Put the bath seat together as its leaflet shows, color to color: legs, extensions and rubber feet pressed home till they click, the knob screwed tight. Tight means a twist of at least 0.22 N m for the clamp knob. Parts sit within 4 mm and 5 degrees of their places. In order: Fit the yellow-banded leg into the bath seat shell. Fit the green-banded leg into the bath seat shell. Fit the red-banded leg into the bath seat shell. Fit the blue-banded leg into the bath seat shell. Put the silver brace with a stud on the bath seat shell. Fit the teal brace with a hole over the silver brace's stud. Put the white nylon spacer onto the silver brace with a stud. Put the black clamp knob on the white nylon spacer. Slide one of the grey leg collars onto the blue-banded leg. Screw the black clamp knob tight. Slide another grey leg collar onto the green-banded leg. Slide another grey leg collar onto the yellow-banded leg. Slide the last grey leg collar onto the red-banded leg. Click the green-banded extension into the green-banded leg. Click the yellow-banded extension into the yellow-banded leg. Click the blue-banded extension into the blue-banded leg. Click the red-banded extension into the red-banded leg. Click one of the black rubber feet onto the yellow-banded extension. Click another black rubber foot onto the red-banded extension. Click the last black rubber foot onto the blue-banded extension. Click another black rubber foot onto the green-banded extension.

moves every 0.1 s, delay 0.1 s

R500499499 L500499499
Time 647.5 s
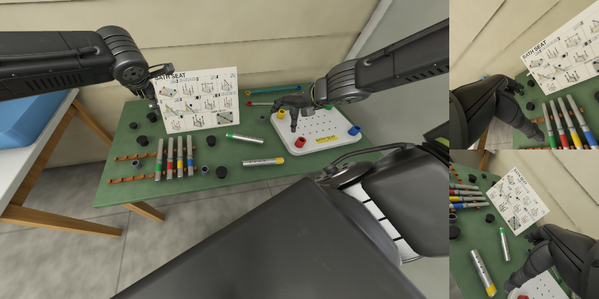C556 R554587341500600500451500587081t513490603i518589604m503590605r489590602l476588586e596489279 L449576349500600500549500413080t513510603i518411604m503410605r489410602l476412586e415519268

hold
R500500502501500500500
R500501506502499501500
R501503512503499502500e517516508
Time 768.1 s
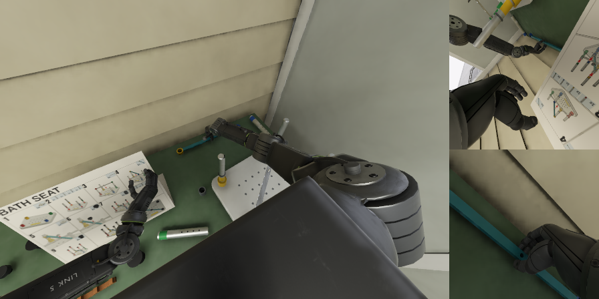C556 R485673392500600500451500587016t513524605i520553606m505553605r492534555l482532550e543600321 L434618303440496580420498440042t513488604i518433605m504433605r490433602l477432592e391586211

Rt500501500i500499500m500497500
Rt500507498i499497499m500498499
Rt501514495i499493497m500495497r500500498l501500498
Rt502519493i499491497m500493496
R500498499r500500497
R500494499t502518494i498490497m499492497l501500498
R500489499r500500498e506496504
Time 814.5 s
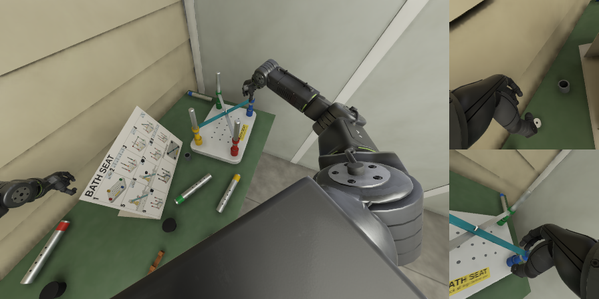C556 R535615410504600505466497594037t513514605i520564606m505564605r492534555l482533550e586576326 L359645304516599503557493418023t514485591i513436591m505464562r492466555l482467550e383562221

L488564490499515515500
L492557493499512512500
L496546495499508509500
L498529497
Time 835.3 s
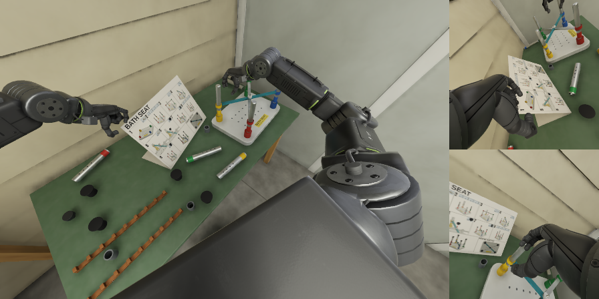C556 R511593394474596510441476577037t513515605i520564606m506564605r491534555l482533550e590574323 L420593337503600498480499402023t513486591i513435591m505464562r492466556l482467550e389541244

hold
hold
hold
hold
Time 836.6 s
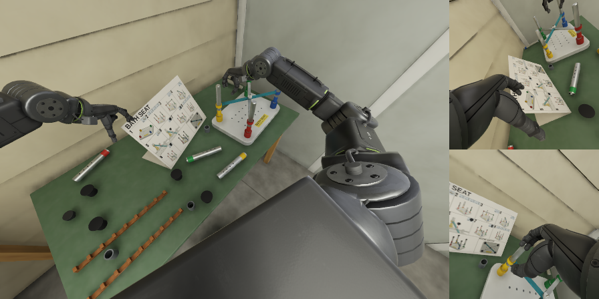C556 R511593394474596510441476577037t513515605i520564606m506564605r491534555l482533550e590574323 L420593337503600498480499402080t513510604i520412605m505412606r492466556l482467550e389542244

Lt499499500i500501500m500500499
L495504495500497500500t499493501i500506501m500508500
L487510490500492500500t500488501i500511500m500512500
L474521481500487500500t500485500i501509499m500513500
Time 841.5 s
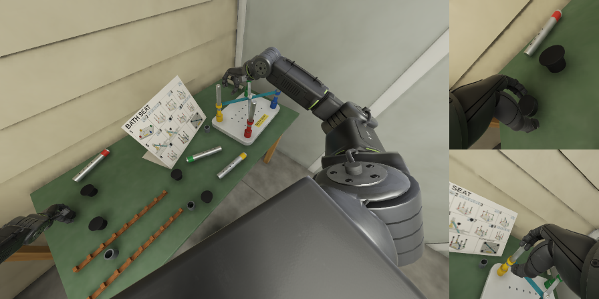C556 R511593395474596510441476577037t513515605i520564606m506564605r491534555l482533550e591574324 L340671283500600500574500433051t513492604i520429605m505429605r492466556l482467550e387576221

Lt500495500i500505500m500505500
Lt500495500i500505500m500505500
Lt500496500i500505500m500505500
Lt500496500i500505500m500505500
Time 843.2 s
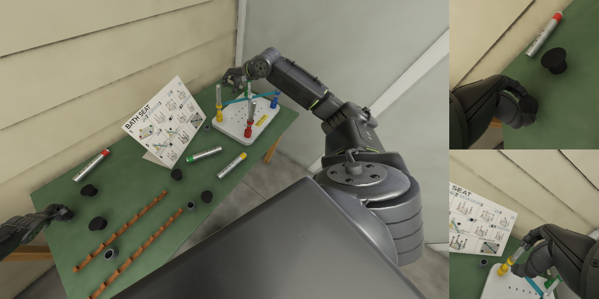C556 R511593395474596510441476577037t513515605i520564606m506564605r491534555l482533550e591574324 L340668283500600500574500433032t513483604i520438605m505438605r492466551l482467545e386574219

L501472499
L501473499r500499498l500499499
L501480499
hold
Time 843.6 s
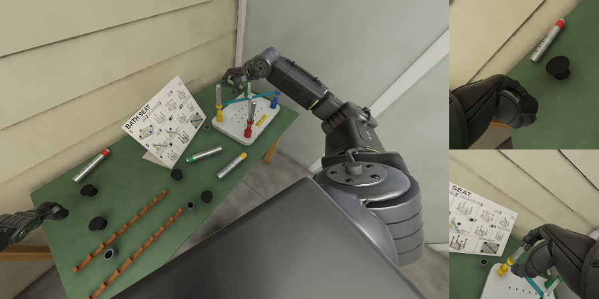C556 R511593395474596510441476577037t513515605i520564606m506564605r492534555l482533550e591574324 L340660283500600500574500433032t513483604i520438605m505438605r492466549l482467544e384569215

hold
hold
hold
R497505491498498501500t500498500i500503500m500503501
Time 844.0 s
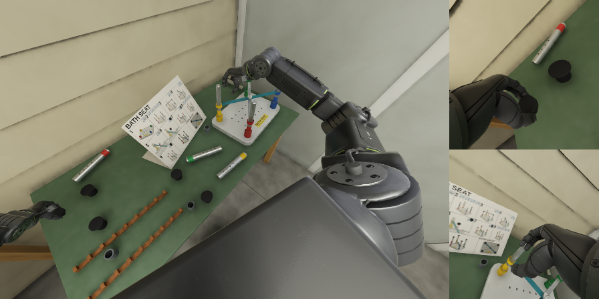C556 R511593395474596510441476577037t513515605i520564606m506564605r492534555l482533550e591574324 L340658283500600500574500433032t513483604i520438605m505438605r492466548l482466543e384568214

R494512482495495502500t500494500i500506500m500506501 Lr499499499l500499499
R488523469492492502500
R484531458490491503500t500496500m500503500
R480537450490490503500
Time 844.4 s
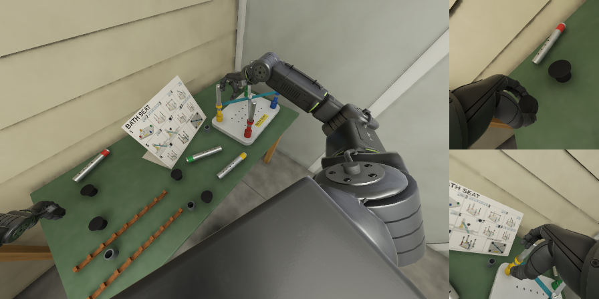C556 R508599387472596502437480575047t513509605i520569606m506569606r492534555l482533550e592575322 L340658283500600500574500433032t513483604i520438605m505438605r491465547l482465543e384568214

R478540446490490503500
R478541445490490503500
R477541444490490503500
R477541444490490503500
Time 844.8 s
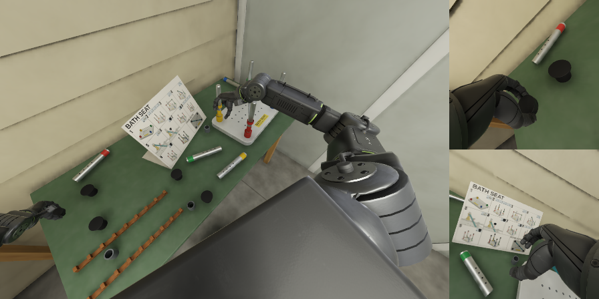C556 R501611370470595489430486570048t513509605i520570606m506569606r491534555l482533550e594580319 L340658283500600500574500433032t513483604i520438605m505438605r491465547l482465543e384568214

R477541444490491503500
R477541444490491503500
R478541445490491503500
R477541444490491503500
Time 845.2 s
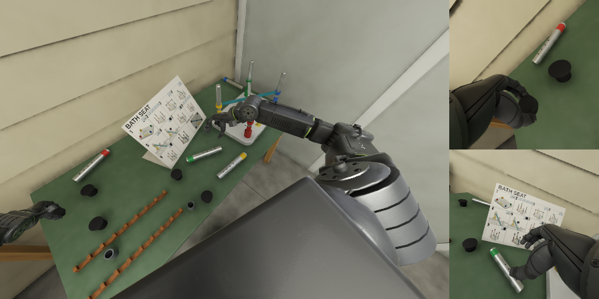C556 R493624353469592476424490564048t513509605i520570606m506569606r492534555l482533550e592586316 L340658283500600500574500433032t513483604i520438605m505438605r491465547l482465543e384568214

R478541445490491503500
R477542444490491502500
R477541444490491503500
R477541444490491503500
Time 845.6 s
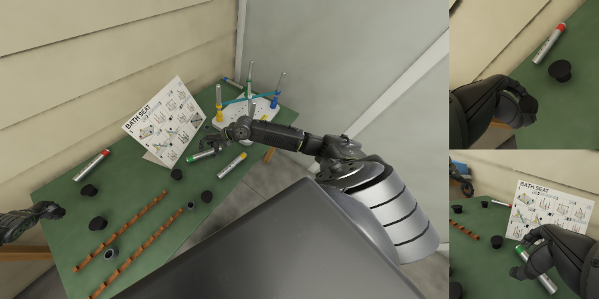C556 R486637336469588464418495557048t513509605i520570606m506569606r491534555l482533550e589594312 L340658283500600500574500433032t513483604i520438605m505438605r491465547l482465543e384568214

R477542444491490503500
R477541445491490503500
R478541445490490503500
R478541446490490503500
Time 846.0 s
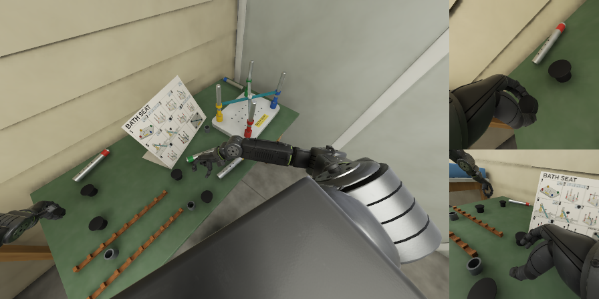C556 R478652316471582450412498547048t513509605i520570606m506569606r491534555l482533550e583603307 L340658283500600500574500433032t513483604i520438605m505438605r491465547l482465543e384568215

R479540447490490503500
R482533457491491503500
R486524467492493502500
R492514480495495501500
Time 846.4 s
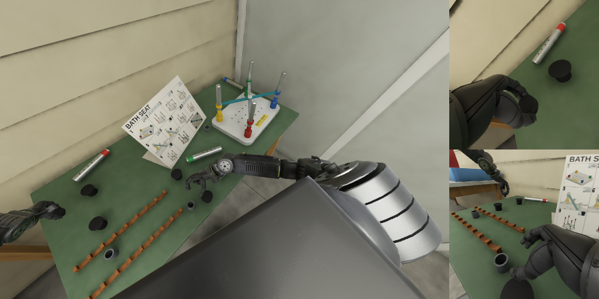C556 R473662303474575440408500539048t513509605i520570606m506569606r492534555l482533550e576610303 L340658283500600500574500433032t513483604i520438605m505438605r491465547l482465543e384568215

R497506489497497501500
R500502496
hold
hold
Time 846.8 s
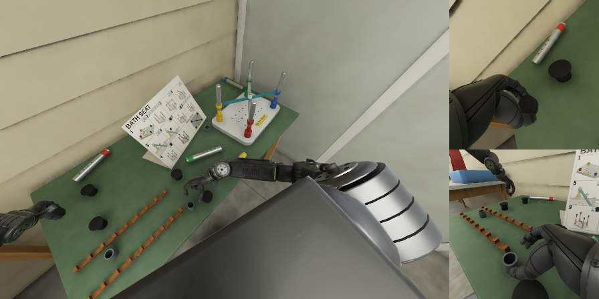C556 R472663301475574438407500537048t513509605i520570606m506569606r491534555l482533550e574611302 L340658283501600500574500433032t513483604i520438605m505438605r491465547l482465543e384569215

hold
hold
hold
hold
R502500501
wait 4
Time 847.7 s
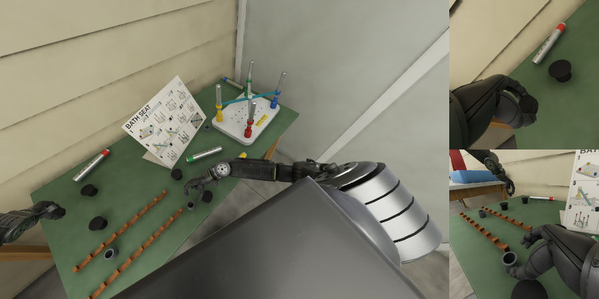C556 R472663302475574438407500537048t513509605i520570606m506569606r492534555l482533550e574611303 L340658283501600500574500433032t513483604i520438605m505438605r491465547l482465543e384569215

R499506494
R496512488
R494518483
R494520482
R495518485
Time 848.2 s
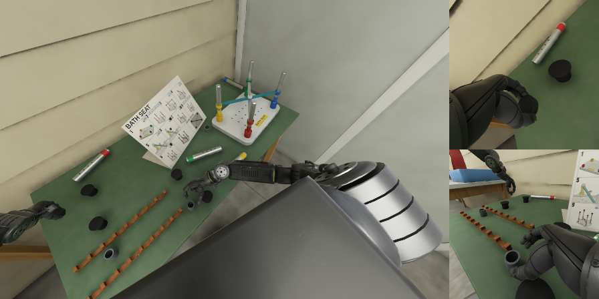C556 R471666298475574438407500537048t513509605i520570606m506569606r491534555l482533550e572613300 L340658283501600500574500433032t513483604i520438605m505438605r491465547l482465543e384569215

R496514488500500499500
R498508492
hold
hold
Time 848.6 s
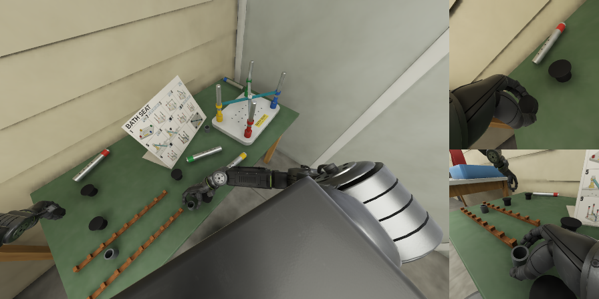C556 R469671295475574438407500537048t513509605i520570606m506569606r492534555l482533550e571615298 L340658283501600500574500433032t513483604i520438605m505438605r491465547l482465543e384569215

hold
hold
Rt500503500i500498500m500497500
Rt500506500i500496500m500494500
Ri500496500
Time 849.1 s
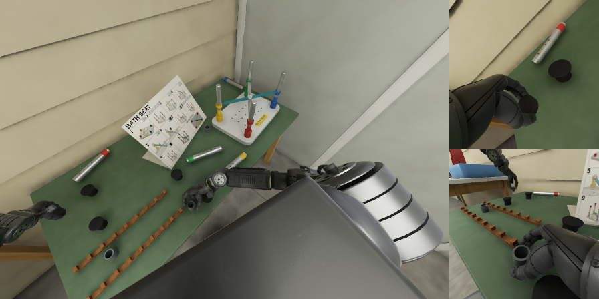C556 R469671295476574438407501537041t513512605i520567606m506565606r492534555l482533550e571615298 L340658283501600500574500433032t513483604i520438605m505438605r491465547l482465543e384569215

Rt500504500i500495500m500494500
Rt500504500i500495500m500494500
Rt500504500i500494500m500494500 Lt504471490r500499500
Rt500504500i500494500m500494500
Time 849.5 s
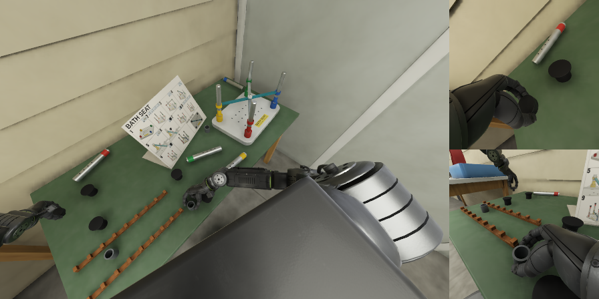C556 R469671295476574438407501537032t513516605i520562606m506560606r491534555l482533550e570615298 L340658283501600500574500433032t513483604i520438605m505438605r491465547l482465543e384569215

Rt500500499i500494500m500499500
Ri500494499
Ri500494500m500500499
Rt500504500i500498500m500496499
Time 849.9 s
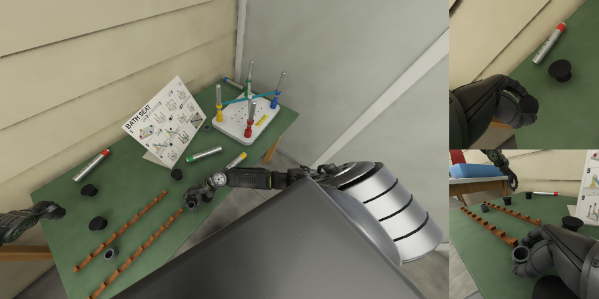C556 R469671295476574438407501537030t513514604i520555606m506559606r491534555l482533550e571615298 L340658283501600500574500433032t514483604i520438605m505439605r491464547l482465543e384569215

Rt501511499i499496499m500494498r500500499l500500499
Rt501517497i499494498m499492497r500500497l500500498
Rt501518496i499493497m499492497
R501499500i499492497m499491497l501500498
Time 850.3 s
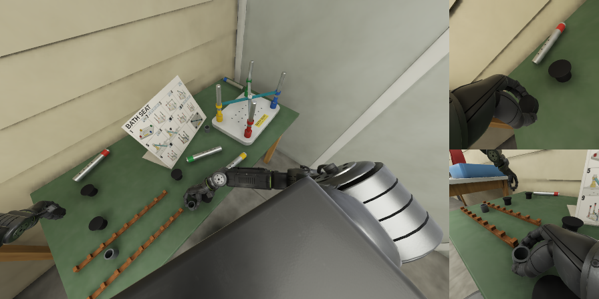C556 R469671295476574438407501537027t513517604i520555605m505557605r492534553l482533548e571615298 L340658283501600500574500433032t514483604i520438605m505439605r491464547l482465543e384569215

R501496500t501514497i499494498m500493498r500500498l501500498
R501493500r500500498 Lt501471490m499514496
R501490500r500500498l500500498
R501488500r500500498l500500498
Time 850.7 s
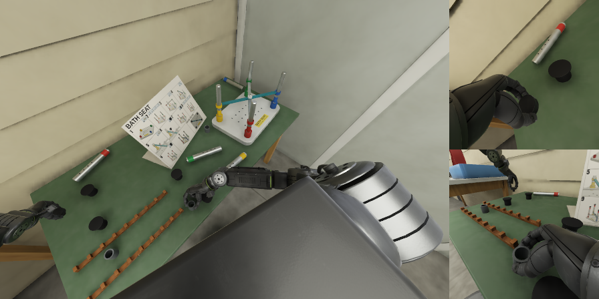C556 R469670295476574438407501537027t513517604i520555605m505557605r492533551l483533546e571614299 L340658283501600500574500433032t514483604i520438605m504439605r491464547l482465543e384569215

R501482500
R501476499r500501498l500501498
R501472499
R501473499t501515497i499493498m500492497r500501498e507492508
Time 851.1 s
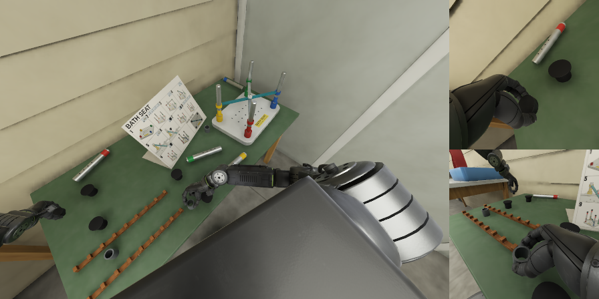C556 R469662295475575438407501537027t513517604i520555605m505557605r492534549l482534544e573613300 L340658283501600500574500433032t513483604i519438605m504439605r491464547l482465543e384569215

R501480500t501517496i499492498m500491497l500501499
Rt501518496i499491498m500490497r500501499
Rt501519496
Rt501514498i499494499m499492498
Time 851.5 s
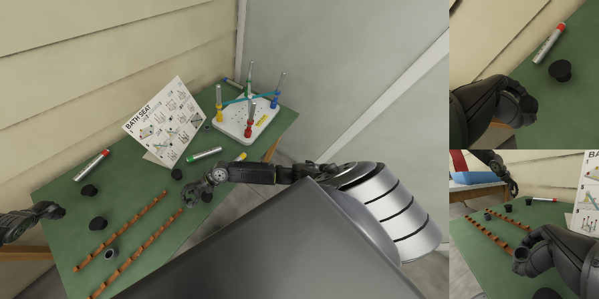C556 R469659295476575438407501537026t513517604i520555605m506557605r492535547l482535543e574611302 L340659283501600500574500433032t513483604i519438605m504439605r491464547l482465543e384569215

Rt501514497r500501499
hold
R501498501500501501500 L502497501500501501500
R502492509500503500500 L505490508500504503500
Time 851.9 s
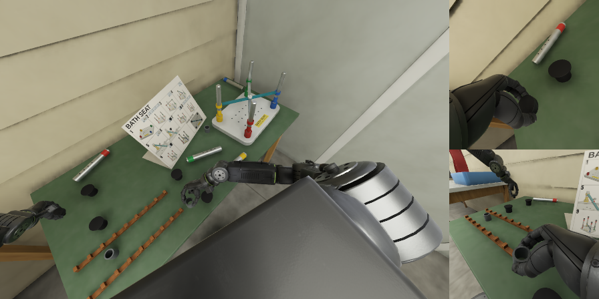C556 R469659295475574438407501537027t513517605i520555606m505557606r492536547l482535543e574611302 L340658283500600500574500433032t513483604i519438605m504439605r491464547l482465543e384569215

R503483520501506500500 L510480517501507505500
R504472534501508499500 L516467528501511507500t501471490i499516496e497487501
R505464545501510499500 L521457537501514508500e496483505
R506458552502510499500 L524450544501515509500e496481509
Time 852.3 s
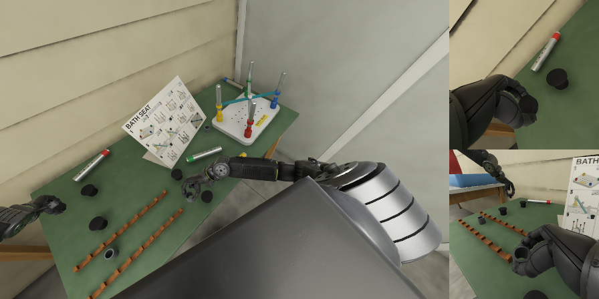C556 R470650305471575441411501545027t513517605i520555606m505557606r492536547l482535543e576609305 L344649292493600501566505425032t512483604i520438605m504438605r491464547l482465543e384565215

R506456555502511500500 L526447547501516509500
R506454556502510500500 L526445548502516510500
R506454556501511500500 L526445548502516509500
R506454556501510499500 L526445548502516510500
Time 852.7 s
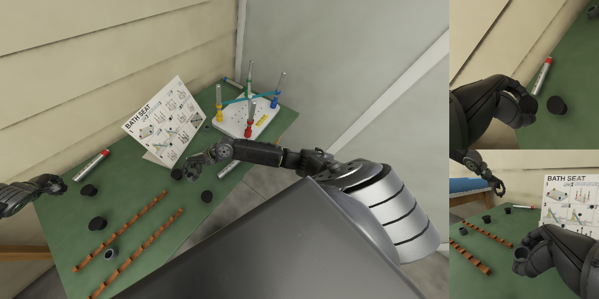C556 R471638321466576445416500554027t513517605i520555606m505557606r492536547l482535543e578603311 L350634305485599504553512416032t512483604i520438605m504438606r491464547l482465543e383560218

R506454556502511499500 L525447546501515509500
R506454556502511499500 L522454540501514509500
R506456554502511499500 L517464530501512507500e501487518
R505462547502510499500 L511477518501508505500m501515495e501490511
